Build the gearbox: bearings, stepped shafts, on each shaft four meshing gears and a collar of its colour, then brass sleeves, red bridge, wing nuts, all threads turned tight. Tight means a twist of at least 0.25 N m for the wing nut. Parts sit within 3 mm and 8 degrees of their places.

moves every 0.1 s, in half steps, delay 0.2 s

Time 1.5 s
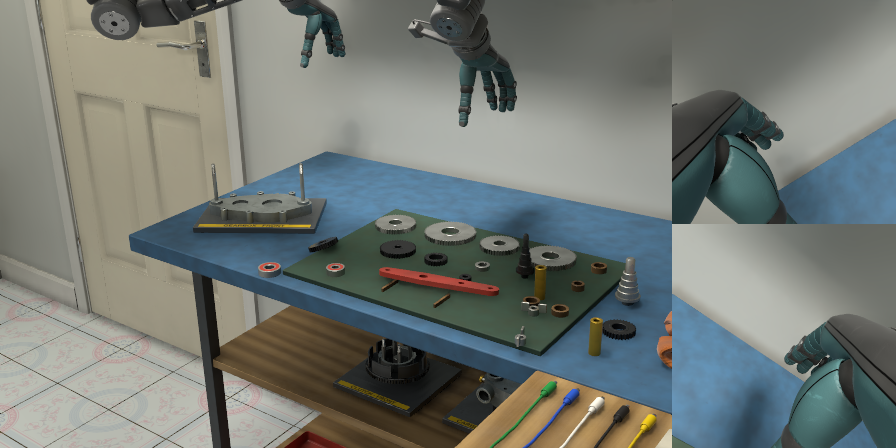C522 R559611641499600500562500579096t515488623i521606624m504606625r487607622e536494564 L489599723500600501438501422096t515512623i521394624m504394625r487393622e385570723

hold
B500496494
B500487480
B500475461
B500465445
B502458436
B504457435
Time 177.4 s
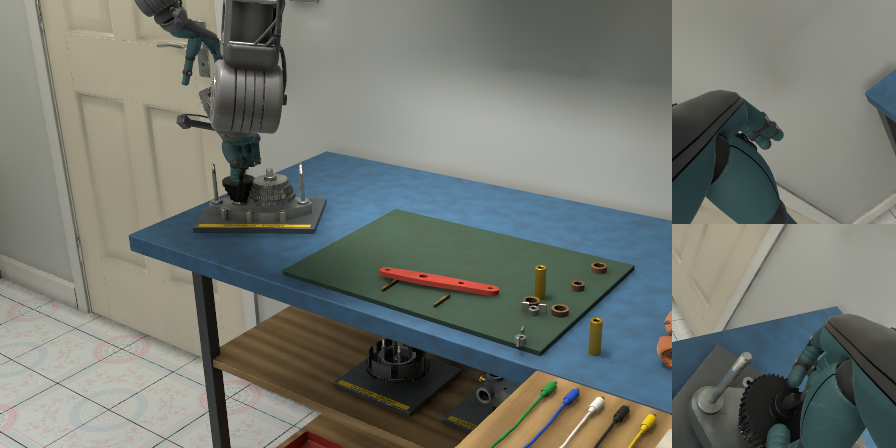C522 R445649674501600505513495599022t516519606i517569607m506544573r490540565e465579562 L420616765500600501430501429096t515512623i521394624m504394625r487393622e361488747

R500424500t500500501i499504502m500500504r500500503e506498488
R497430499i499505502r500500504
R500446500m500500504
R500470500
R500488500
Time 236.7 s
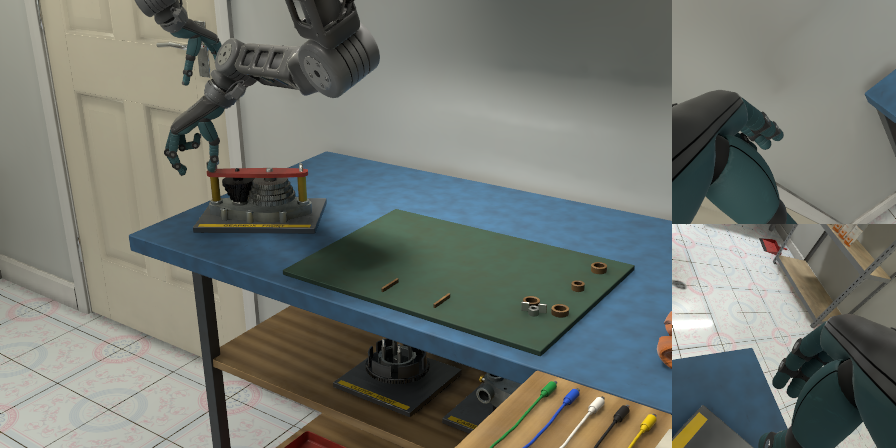C522 R424639669500600500400500496040t515517624i524572625m506573625r490541566e498575602 L420616765500600501430501429096t515512623i521394624m504394625r487393622e361488747

R497498541501506502500t499506500
R514498540500506500500t497505500
R529500533500506500500t496503500
R538500520502506499500t495500500
R543502502502506499500t495497500
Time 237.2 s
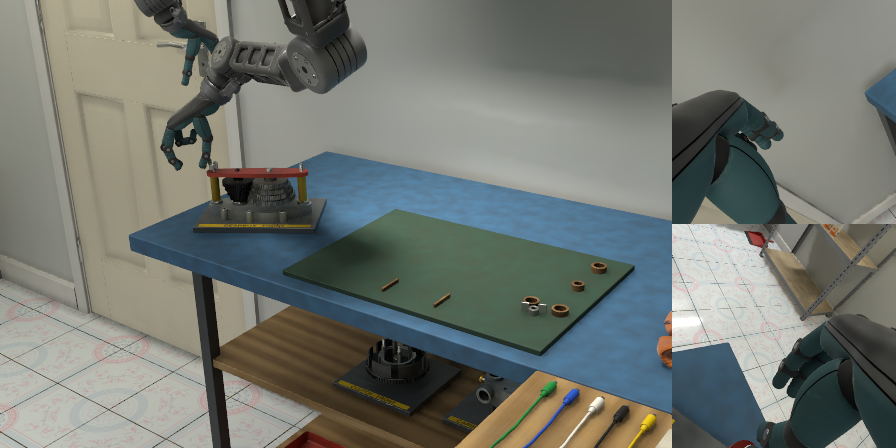C522 R422639677500600499400500502032t519526624i524572625m506573625r490541566e494574606 L420616765500600501430501429096t515512623i521394624m504394625r487393622e361488747

R538502486500506500500t496495500
R530502475500508500500t497493500
R518502467500508500500t500492500
R502502462500506500500t502493500
R486502465500506500500t504494501
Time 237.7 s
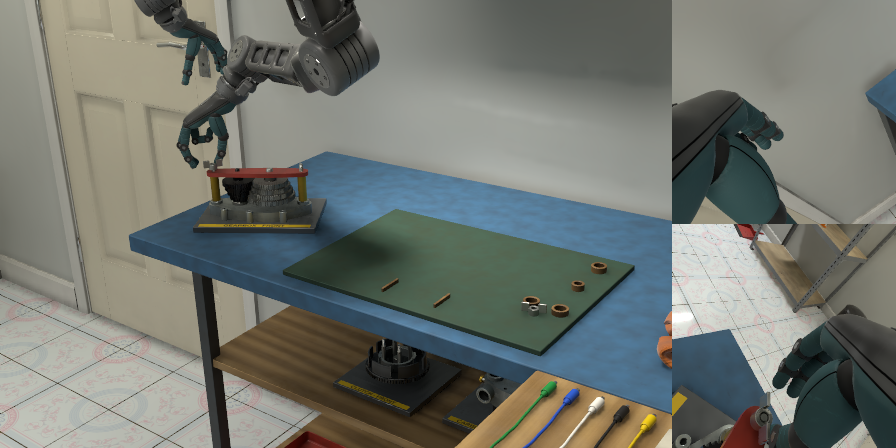C522 R430639676500600500400500509032t511525624i524572625m506573625r490541566e499574603 L420616765500600501430501429096t515512623i521394624m504394625r487393622e361488747

R474502473497506499500t505496501
R465502486498508501500t506499501
R461500501500508500500t507502500
R464500517500508500500t506505500
R473500528500506500500t504508500
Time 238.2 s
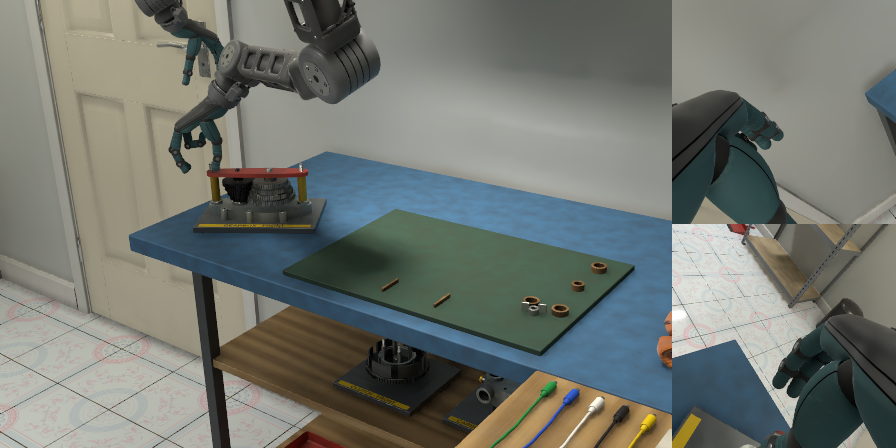C522 R425639671500600500401500515043t513514625i524572625m506573625r490541566e498576597 L420616765500600501430501429096t515512623i521394624m504394625r487393622e361488747

R487500537500506500500t502510500
R504498540500506500500t499510499
R518498538501506502500t497509499
R532500529501506502500t495506499
R540500514502506499500t493502499
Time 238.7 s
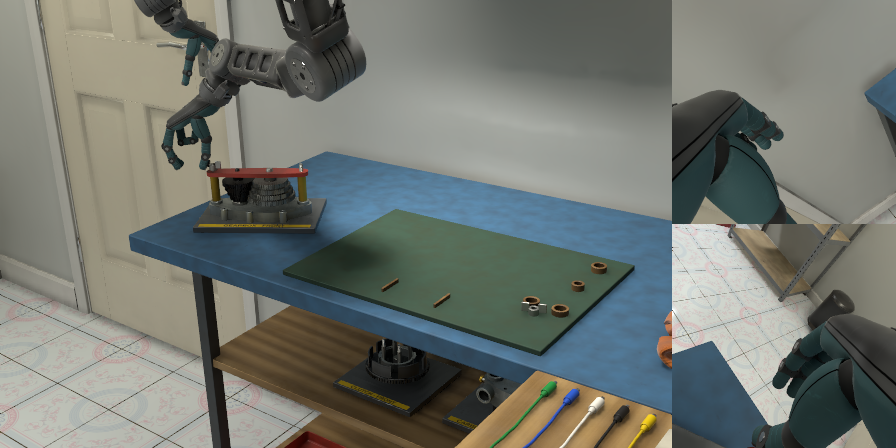C522 R422639678500600499402500520035t521522625i524572625m506573625r490541566e493576602 L420616765500600501430501429096t515512623i521394624m504394625r487393622e361488747

R543502497502508499500t493498500
R538502482500508500500t494495500
R527502469500506500500t496492501
R512502465499506498500t498490501
R497504461499506498500t501490502
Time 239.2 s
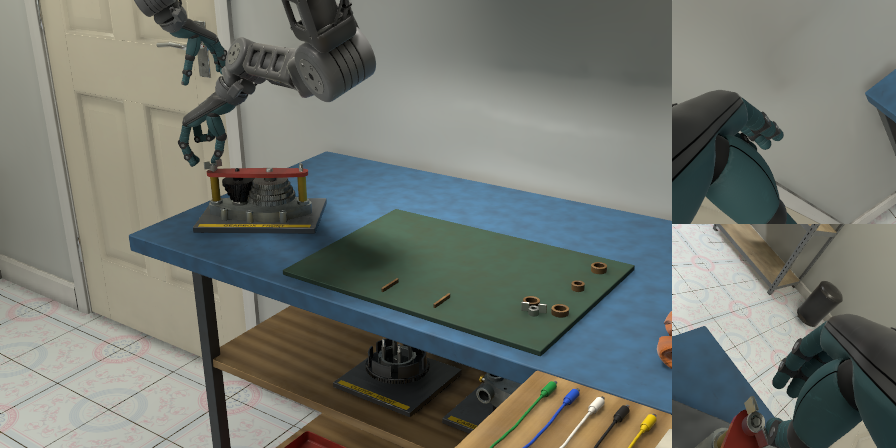C522 R430639678499600500404499526028t513529623i524572625m506573625r490541566e497576599 L420616765500600501430501429096t515512623i521394624m504394625r487393622e361488747

R482504467498506501500t503492502
R470504474498506501500t505494501
R463502491500508500500t507498501
R461500505500508500500t508501500
R467500520500508500500t507505500
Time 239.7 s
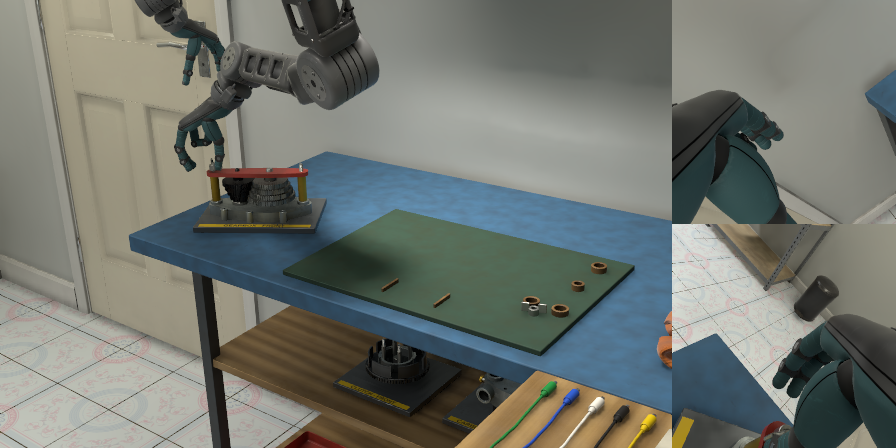C522 R427639672500600500405500531042t510515625i524572625m506573625r490541566e498577592 L420616765500600501430501429096t515512623i521394624m504394625r487393622e361488747

R478500533500506500500t505508500
R492500539500506500500t503510499
R508498540500506500500t500511499
R523498534500508500500t497510499
R535498523500506500500t495507499
